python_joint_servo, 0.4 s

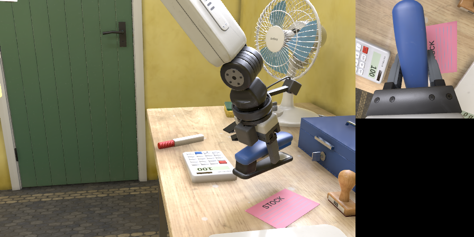R joints 10 57 85 -139 -24 -74, 690 -48 88, 37 21 -91, 49 -87 -1, 35. Camera 437 -625 352, 14 94 -30, 99 -14 0
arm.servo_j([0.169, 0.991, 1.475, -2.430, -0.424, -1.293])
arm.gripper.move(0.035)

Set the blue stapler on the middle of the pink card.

arm.servo_j([0.227, 1.075, 1.374, -2.439, -0.471, -1.369])
arm.gripper.move(0.025)
